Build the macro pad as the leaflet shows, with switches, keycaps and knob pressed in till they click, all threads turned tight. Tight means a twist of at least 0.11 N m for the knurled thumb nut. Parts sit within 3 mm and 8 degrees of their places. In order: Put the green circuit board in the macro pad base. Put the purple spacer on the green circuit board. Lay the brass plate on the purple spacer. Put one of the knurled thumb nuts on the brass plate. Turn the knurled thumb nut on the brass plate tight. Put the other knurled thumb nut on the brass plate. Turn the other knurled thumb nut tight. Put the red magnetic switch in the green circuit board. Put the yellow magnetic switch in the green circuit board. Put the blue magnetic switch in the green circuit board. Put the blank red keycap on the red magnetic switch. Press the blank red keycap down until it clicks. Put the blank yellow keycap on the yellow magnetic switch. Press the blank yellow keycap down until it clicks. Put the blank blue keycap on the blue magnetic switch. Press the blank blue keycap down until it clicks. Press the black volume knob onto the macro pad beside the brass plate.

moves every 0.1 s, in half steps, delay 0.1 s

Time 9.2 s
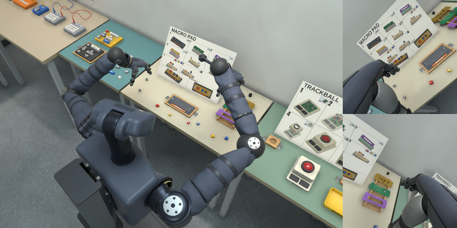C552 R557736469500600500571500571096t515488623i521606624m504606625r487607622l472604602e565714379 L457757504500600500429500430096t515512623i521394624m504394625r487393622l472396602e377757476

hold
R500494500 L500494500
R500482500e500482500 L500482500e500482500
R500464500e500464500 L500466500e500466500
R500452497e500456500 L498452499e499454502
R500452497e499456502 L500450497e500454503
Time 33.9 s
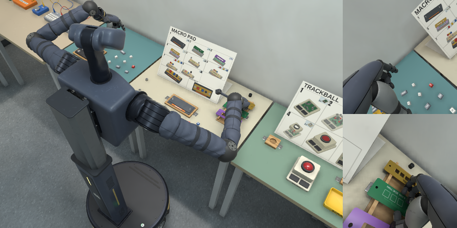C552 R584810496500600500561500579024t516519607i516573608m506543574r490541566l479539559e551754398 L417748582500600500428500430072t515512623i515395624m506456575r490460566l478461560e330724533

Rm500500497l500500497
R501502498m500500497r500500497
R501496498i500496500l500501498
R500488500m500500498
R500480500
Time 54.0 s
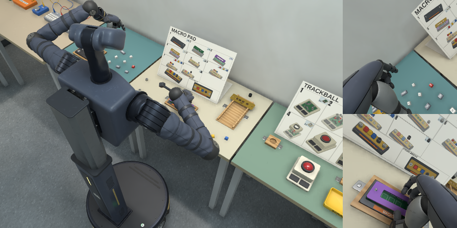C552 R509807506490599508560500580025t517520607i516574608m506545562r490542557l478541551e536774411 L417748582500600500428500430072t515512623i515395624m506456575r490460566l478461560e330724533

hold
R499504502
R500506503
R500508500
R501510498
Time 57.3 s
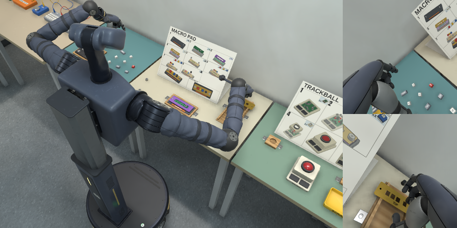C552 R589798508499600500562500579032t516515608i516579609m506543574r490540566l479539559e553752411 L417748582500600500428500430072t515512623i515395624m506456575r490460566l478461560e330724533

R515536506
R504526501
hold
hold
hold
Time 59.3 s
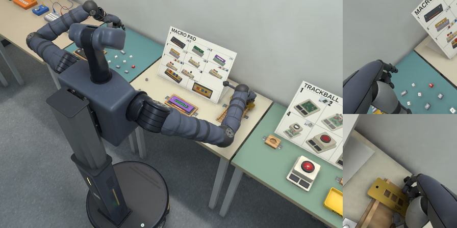C552 R595811511500600500562500578032t516515608i516579609m506543574r490540566l479539559e550756417 L417748582500600500428500430072t515512623i515395624m506456575r490460566l478461560e330724533

Rt500504498i501495499
hold
Rt500504498
Rt501505500i501495500
Rt500502500i500498499
Rt500504499i500495498m500500498r500500498l500500499
Rt500507498i501492497m500500497r500500497l500500497
Rm500500497
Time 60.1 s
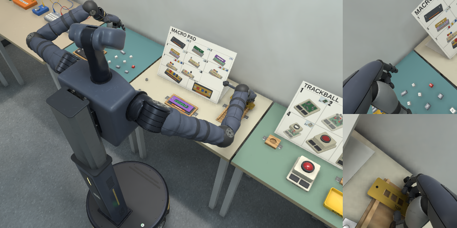C552 R595811511500600500562500578025t516519607i516574608m506543573r490540566l479539559e550756417 L417748582500600500428500430072t515512623i515395624m506456575r490460566l478461560e330724533

Rt501507498m500500497r500500497l501501497
R498502499t501503500i500497500m500500497r500500497
R498500499i500498500m500500497l500501498
R500492500r500501498
R500484500
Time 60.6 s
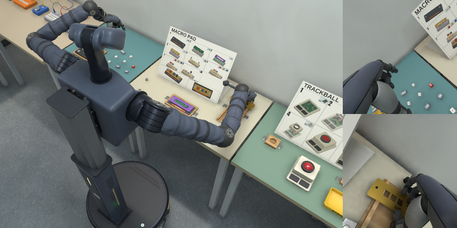C552 R595810511500600500562500578022t516521606i517572607m506543568r490540561l479540555e550756417 L417748582500600500428500430072t515512623i515395624m506456575r490460566l478461560e330724533

R500474500e510486497
R500476500
R500484500
R500494500
hold
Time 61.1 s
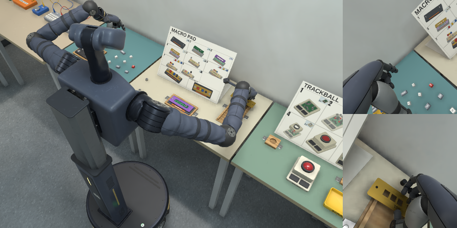C552 R594806511500600500562500578022t516521606i517572607m506543567r490541560l479540554e552754416 L417748582500600500428500430072t515512623i515395624m506456575r490460566l478461560e330724533

hold
R498496499
R498474496
R494454488
R476458468
R458476442
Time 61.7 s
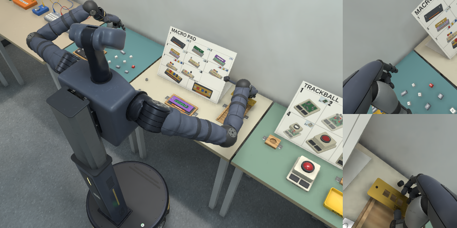C552 R594801510500600500562500578022t516521606i517572607m506543567r490541560l479540554e553752414 L417748582500600500428500430072t515512623i515395624m506456575r490460566l478461560e330724533

R446490418
R435496405
R431500405499498502500
R431500415e496450408
R425500447
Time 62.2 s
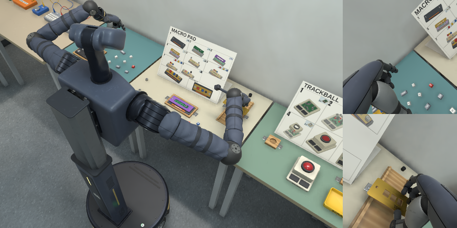C552 R579797488501600500562499578022t516521606i517572607m506543567r490541560l479540554e553747389 L417747582500600500428500430072t515512623i515395624m506456575r490460566l478461560e330724533

R414502482
R402502515
R392502539
R389500550
R389500550
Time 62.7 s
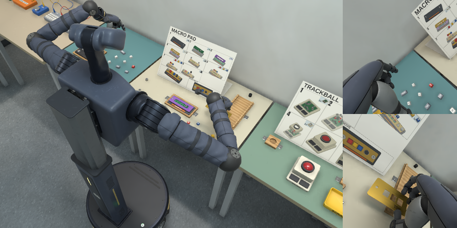C552 R554797485500600500562500579022t516521606i517572607m506543567r490541560l479540554e551748385 L417747582500600500428500430072t515512623i515395624m506456575r490460566l478461560e330724533

R387500549499498502500
R387500549e473560587
R393500548e469552589
R401500544
R417510536
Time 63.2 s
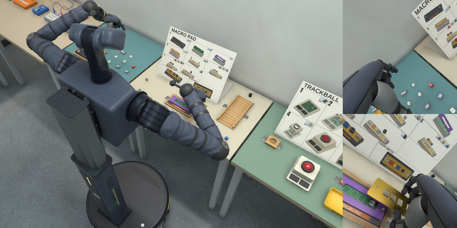C552 R521797500499600500561501579022t517521607i517572607m506543567r490541560l479540554e542768413 L417747582500600500428500430072t515512623i515395624m506456575r490460566l478461560e330724533

R435520527
R465532514
R488538503
R497526500
hold
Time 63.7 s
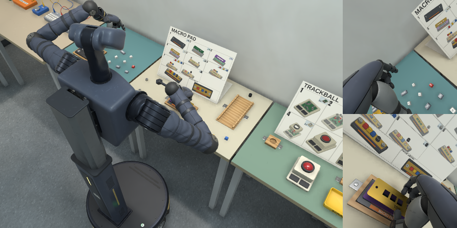C552 R509804505500600500561501579022t517521607i517572607m506543567r490541560l479540554e536774418 L417748582500600500428500430072t515512623i515395624m506456575r490460566l478461560e330724533

R500500500
hold
hold
hold
R500504500496500499500
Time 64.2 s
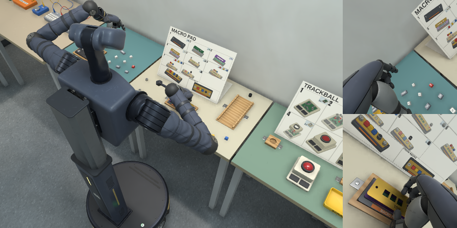C552 R509805505499600500561501579022t517521607i517572607m506543567r490541560l479540554e535774418 L417748582500600500428500430072t515512623i515395624m506456575r490460566l478461560e330724533

R500508500493500500500
R500508500
R502508501
R502506501
hold
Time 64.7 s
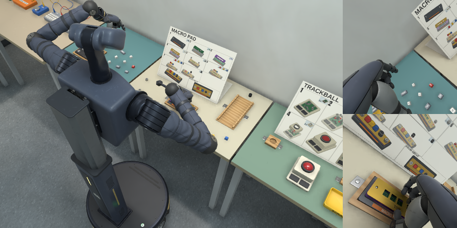C552 R509807506499600496561503579022t516521607i517572607m506543567r490541560l479540554e535775419 L417748582500600500428500430072t515512623i515395624m506456575r490460566l478461560e330724533

R501502498500502500500
hold
R500502497
R500502497
R498502499
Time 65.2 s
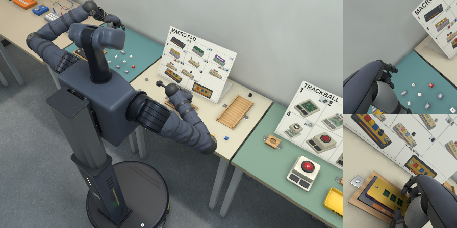C552 R509808505499600497562503579022t516521607i517573607m506543567r490541560l479540554e535775419 L417748582500600500428500430072t515512623i515395624m506456575r490460566l478461560e330724533

R499502502
R499504502
R500504500
R503504500
R504502501
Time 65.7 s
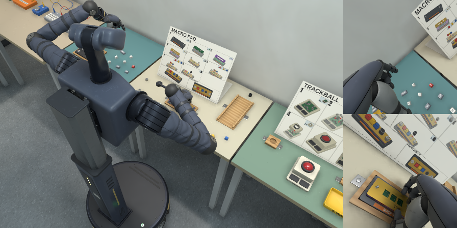C552 R509809505499600496562503579022t516521607i517573607m506543567r490541560l479540554e534775418 L417748582500600500428500430072t515512623i515395624m506456575r490460566l478461560e330724533

R503502500
R502502497
R501502496
R498502496
R496502499
R496502502
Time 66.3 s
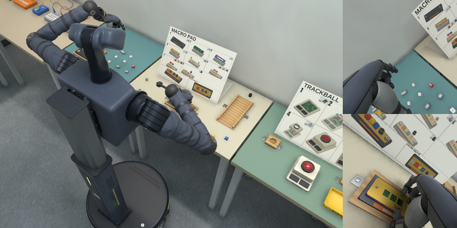C552 R509809505500600497562503579022t517521607i517573607m506543567r490541560l479540554e534775418 L417748582500600500428500430072t515512623i515395624m506456575r490460566l478461560e330724533

R500502503
R503504502
R503504500
R501502498
hold
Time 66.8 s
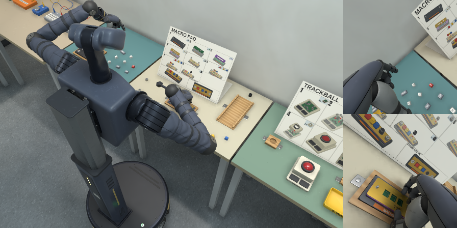C552 R509809506499600497562503579022t516521607i517572607m506543567r490541560l479540554e534775418 L417748582500600500428500430072t515512623i515395624m506456575r490460566l478461560e330724533

hold
R498500499t500502499i500498500 L517520490t500498501i500506502
R498498499t500501499i500499500 L535542479t500490501i500516500
R500496500t500499500i500500499 L553564469t500488501i500516498
R500492500t500497500i500501499 L563578462t500487501i500511495
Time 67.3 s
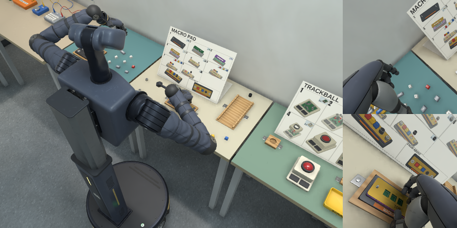C552 R509809505499600496562503579022t516521606i517573607m506543567r490541560l479540554e534775418 L422754579500600500428500430062t515508624i515407625m506456575r490460566l478461560e332728534

R501474498t499496501i500503500e511488508 L571586458500504500500i501512484
R502454497500498500500t498496501i499505500 L572590456500506500500t500496499i501511485
R513450489500496500500t499496502i499505502m500500503r500500502l500500502 L574590457500508500500t500499497i501510489
R526458482500492500500t500497501m500500505r500500503l500499503 L574590457500508500500t500495494i501509497
R540472470502488501500m500500505r500501503l501498503 L572590456502510501500t500490486i500505500
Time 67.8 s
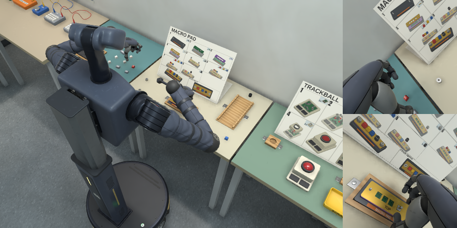C552 R511800504500600497560503580030t515516608i516578608m506543569r490541561l478540555e537772419 L442778567500600500425500434040t515496624i516425608m506456575r490460566l478461560e345747537

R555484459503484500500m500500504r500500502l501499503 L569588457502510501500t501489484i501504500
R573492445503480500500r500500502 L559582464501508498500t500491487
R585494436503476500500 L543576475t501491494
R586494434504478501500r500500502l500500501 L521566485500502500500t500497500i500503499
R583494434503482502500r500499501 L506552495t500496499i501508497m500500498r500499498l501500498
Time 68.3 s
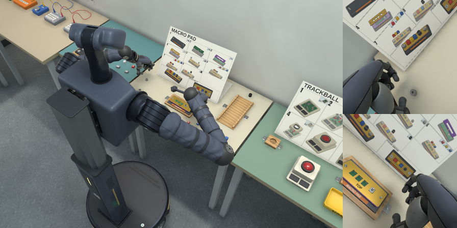C552 R532796488500600499543501590032t515514608i516579609m506543574r490541565l479539559e549754390 L457802558499600500421499439021t516479607i517431608m506456575r490460566l478461560e359765533

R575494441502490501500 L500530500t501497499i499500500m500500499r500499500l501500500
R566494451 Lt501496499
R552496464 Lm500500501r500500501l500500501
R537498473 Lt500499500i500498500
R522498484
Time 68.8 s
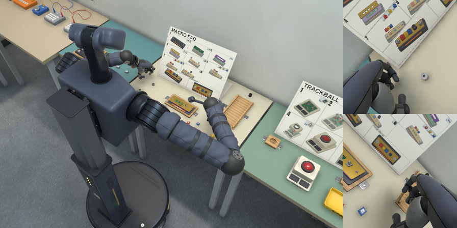C552 R547795476500600500539500592032t515514608i516579609m506543574r490540566l479539559e551737375 L457806558500600500421500439017t517475607i517431608m506456574r490459566l479461560e358766532

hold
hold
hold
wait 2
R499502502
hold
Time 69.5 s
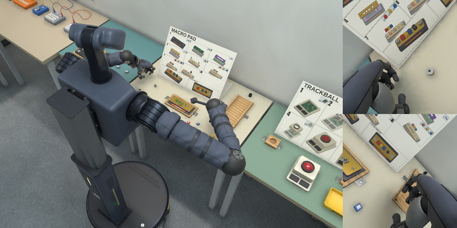C552 R549795475500600500539500592032t515514608i516579609m506543574r490540566l479539559e551734373 L457806558500600500421500439017t517475606i517430607m506456574r490459566l479461560e358766532

hold
hold
L501480498
L504460495
L510460490
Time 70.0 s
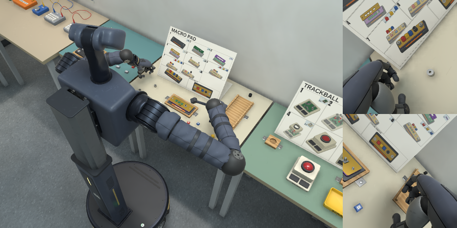C552 R549795475500600500539500592032t515514608i516579609m506543574r490540566l479539559e551734373 L458803557500600500421500439017t517475606i517430607m506456574r490459566l479461560e359766532

L517470483
L527482473
L536492464
L538500461
L536504464
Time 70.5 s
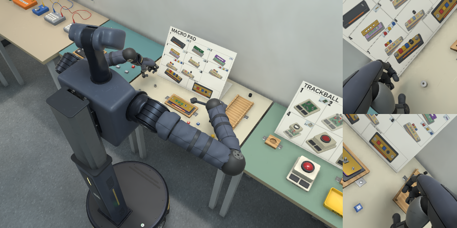C552 R549795475500600500539500592032t515514608i516579609m506543574r490540566l479539559e551734374 L464798551500600500421500439017t517475606i517430607m506456574r490459566l479461560e365768534

L527516470
L518528479
L510538490
L504538498
L501524498
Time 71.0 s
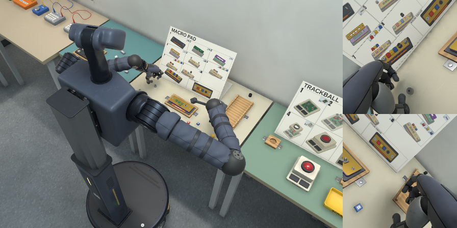C552 R549795475500600500539500592032t515514608i516579609m506543574r490540566l479539559e551734374 L470804545499600500421500439017t517475606i517430607m506456574r490459566l479461560e372773531

hold
L498500499
hold
L500502500
L500516500t500497499i500503499m500500499r500500499l500500499
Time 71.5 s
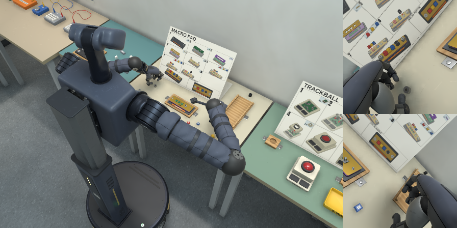C552 R549795475500600500539500592032t515514608i516579609m506543574r490540566l479539559e551734374 L470806545500600500421500439017t517475606i517430607m506456574r490459566l479461560e371774530

L500530500t500498500i500502500m500500501r500501500
L500534500t500497499i500503499m500500499r500500499
L500530500t500501501i500499501m500500501r500500501
L500518500t500498499i500503499m500500499r500500499
Lt500502501i500499501m500500501r500500501l500500501
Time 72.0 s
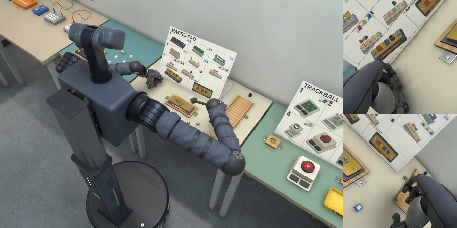C552 R549795475500600500539500592032t515514608i516579609m506543574r490540566l479539559e551734373 L470814545499600500421500439014t517473606i517432607m506456574r490460566l479461559e370775528

Lt500501500i500500501
Li500499501
Lt500496500i500504500
Li501505500
Li501505500
Lt501497500i501505500
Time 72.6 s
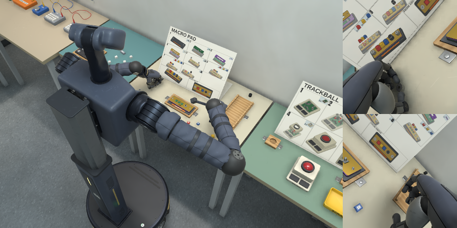C552 R549795475500600500539500592032t515514608i516579609m506543574r490540566l479539559e551734373 L470814545500600500421500439010t517471606i518436608m506456575r490460566l478461560e370775527

Li500505500
Lt500498500i500505500
Lt500501500i500501500
Lt500499499i501503498m500500499r500500499l501500499
Lt500495497i501505496m500500497r500500497l501500497
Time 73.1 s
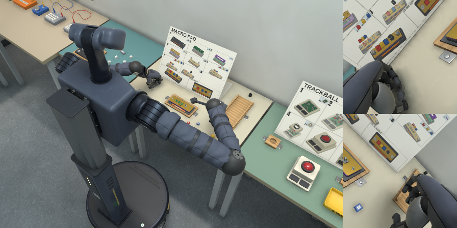C552 R549795475500600500539500592032t515514608i516579609m506543574r490540566l479539559e551734373 L470814545500600500421500439006t518469607i518440609m506456574r490460566l478461560e370775527

Lt501493497i501507496
Li501506497m500500497r500500497l501500497
L500498500t500493497i501508497m500500497r500500497l501500497
L500494500t500493497m500500497r500500497
L500488500m500500497r500500497l500500498e498492509
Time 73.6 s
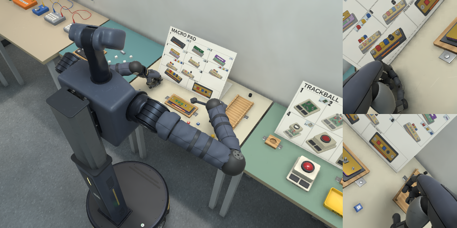C552 R549795475500600500539500592032t515514608i516579609m506543574r490540566l479539559e551734374 L470814545500600500421500439004t518467606i518441608m506456570r490460562l479461555e370775527

L500482500m500500497r500500497l500500498
L500476500
L500476500m500500497r500499497l500499498
L498486499
Lm500500497
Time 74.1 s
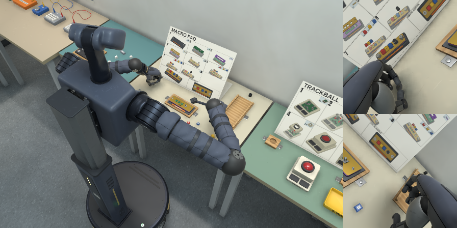C552 R549795475500600500539500592032t515514608i516579609m506543574r490540566l479539559e551734374 L470808545500600500421500439004t518467606i518441608m506456565r491460558l479460552e371774530

L500500500
Lm500499498r499499499l500499499
L500496500
L501478498
L504460498r500498499
L511456488500494500500
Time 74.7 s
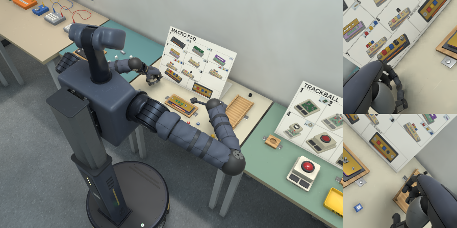C552 R549795475500600500539500592032t515514608i516579609m506543574r490540566l479539559e551734374 L470806544500600500421500439004t518467606i518441608m506455563r490459556l478459551e371773530

L521464475500488500500
L536480462500482500500
L548492448500476500500
L560500435500468500500
L567500425502462501500
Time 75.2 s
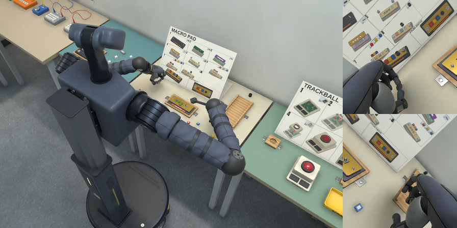C552 R549795475500600500539500592032t515514608i516579609m506543574r490540566l479539559e551734374 L477799536500600500429500429004t518467606i518441608m506455562r490457556l478459551e384777528

L565500429502464501500e609522453
L556500437500470500500e590510459
L543506452500480500500
L532516464500486500500
L517528480500492500500
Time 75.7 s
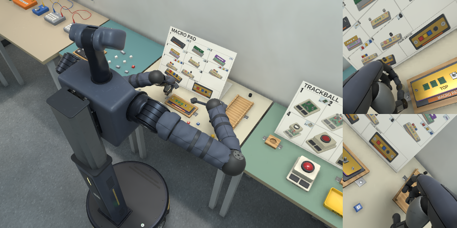C552 R549795475500600500539500592032t515514608i516579609m506543574r490540566l479539559e551734374 L493799519500600500453500412004t518467606i518441608m506455562r490457556l478459551e410783516

L506532492
L501520498
hold
hold
hold
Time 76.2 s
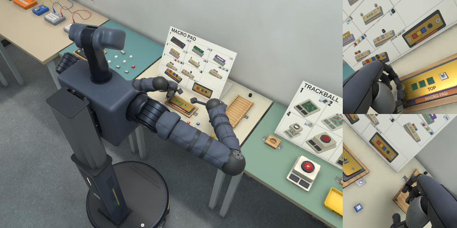C552 R549795475500600500539500592032t515514608i516579609m506543574r490540566l479539559e551734374 L496805516500600500456500410004t518467606i518441608m506455562r490457556l478459551e411784512

L498504499500498500500
L496508499
L497510500
L500506500
L502504501
L500504503
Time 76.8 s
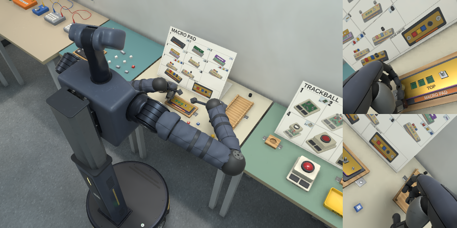C552 R549795475500600500539500592032t515514608i516579609m506543574r490540566l479539559e551734373 L496807516500600500457500410004t518467606i518441608m506455562r490457556l478459551e410785512

hold
L497500500
L497500498
L498502496
L501502498t500494497i502509495
